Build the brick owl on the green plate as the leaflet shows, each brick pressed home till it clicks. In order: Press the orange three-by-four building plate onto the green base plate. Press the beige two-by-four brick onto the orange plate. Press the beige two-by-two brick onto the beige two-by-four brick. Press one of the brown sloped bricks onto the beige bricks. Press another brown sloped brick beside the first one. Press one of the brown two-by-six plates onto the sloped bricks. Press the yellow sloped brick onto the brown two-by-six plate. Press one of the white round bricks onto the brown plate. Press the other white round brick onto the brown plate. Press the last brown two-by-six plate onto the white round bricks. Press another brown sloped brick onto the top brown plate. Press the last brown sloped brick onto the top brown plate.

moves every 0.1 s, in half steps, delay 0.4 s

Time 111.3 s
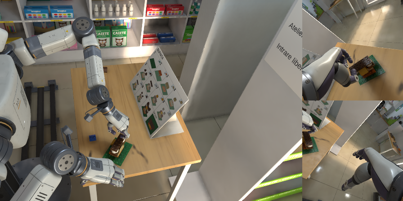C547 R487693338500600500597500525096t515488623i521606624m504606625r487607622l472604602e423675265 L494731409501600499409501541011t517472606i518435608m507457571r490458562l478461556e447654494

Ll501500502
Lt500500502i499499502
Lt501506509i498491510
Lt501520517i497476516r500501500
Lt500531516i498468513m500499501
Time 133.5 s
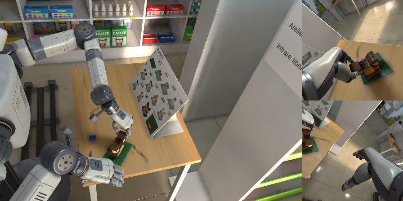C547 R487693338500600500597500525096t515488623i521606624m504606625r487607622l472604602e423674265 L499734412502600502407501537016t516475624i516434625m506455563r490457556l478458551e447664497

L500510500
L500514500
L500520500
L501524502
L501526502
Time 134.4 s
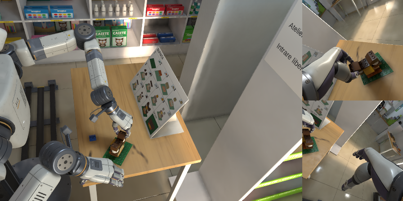C547 R486693338500600500597500525096t515488623i521606624m504606625r487607622l472604602e423674265 L499736413502600502407501537016t517475624i515434625m506455563r490457556l478458551e448666497

L500512500503500505500t500484496i502514495l500500501
L500512500505500509500t500483495i502515494
L500512500504500507500
Lt500483495i502518494
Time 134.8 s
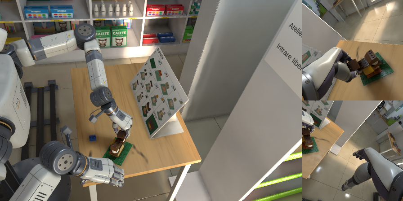C547 R486693338500600500597500525096t515488623i521606624m504606625r487607622l472604602e423674265 L499736413504600501407503537010t517471624i516439624m506455563r490457556l478458551e447666497

L496508502
L496502502499500498500
L496498502
L498494501498500496500
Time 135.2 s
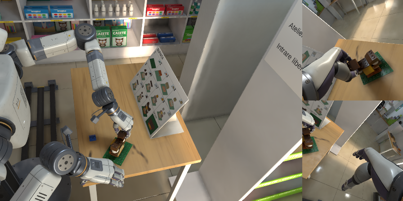C547 R487693338500600500597500525096t515488623i521606624m504606625r487607622l472604602e423674265 L499736412500600503407499537008t516470624i516440624m506455563r490457556l478458551e448665496

L500494500
hold
Lt501481494i503516494l500500499
hold
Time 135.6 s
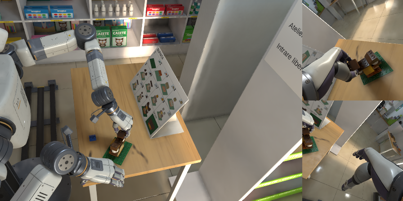C547 R487693338500600500597500525096t515488623i521606624m504606625r487607622l472604602e423674265 L499736413502600502407501537008t516471624i516441624m506455563r490457556l478458551e448665497

hold
L502500499501500502500
L505502497503500505500
L505502497503500505500
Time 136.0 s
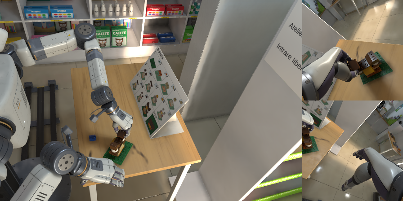C547 R487693338500600500597500525096t515488623i521606624m504606625r487607622l472604602e423674265 L499735413502600502407501537008t517471624i516440624m506455563r490457556l478458551e447664497

L505502497503500505500
hold
hold
hold
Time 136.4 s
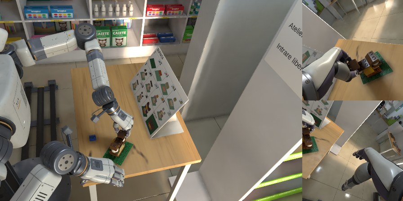C547 R487693338500600500597500525096t515488623i521606624m504606625r487607622l472604602e423674265 L500736412499600503407498537008t517471624i516440624m506455563r490457556l478458551e448664495

Lt500490497i501508497
Lt499500500i500501500
Lt500502500i500498500
L500500500t500504500i500495500
Lt500504500i500495500
